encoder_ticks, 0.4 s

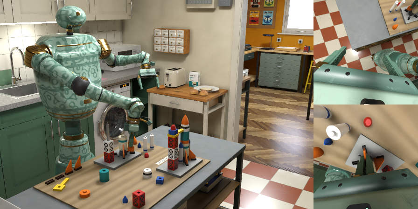R joints 70 -3 -101 44 107 -89 -147, 487 -29 77, -9 -10 -99, 70 -71 1, 4. L joints -53 48 58 132 109 -88 0, 264 443 271, 43 -25 -87, -51 -86 0, 110. Torso joints 465. Base. Camera 1548 -1287 759, -56 78 -27, 82 58 0
2840,2012,897,2550,3265,1033,375,4,1443,2599,2707,3551,3285,1048,2044,110,465,0,0,2048

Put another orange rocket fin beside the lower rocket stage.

2836,2010,896,2548,3260,1037,376,0,1443,2599,2706,3550,3284,1048,2043,110,465,0,0,2048
